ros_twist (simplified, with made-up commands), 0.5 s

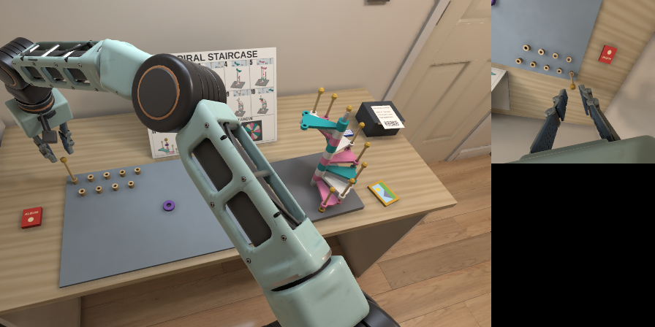R 704 260 146, 19 7 -98, -32 95 0, 30. Base. Camera 62 152 770, 52 -37 -77, -47 -88 10

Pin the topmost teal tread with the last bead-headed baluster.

twist: {linear: {x: 0.001, y: 0.001, z: -0.051}, angular: {x: 0.00, y: 0.00, z: 0.00}}
gripper: {position: 0.030}
cmd_vel: {linear: {x: 0.000, y: 0.000}, angular: {z: 0.000}}
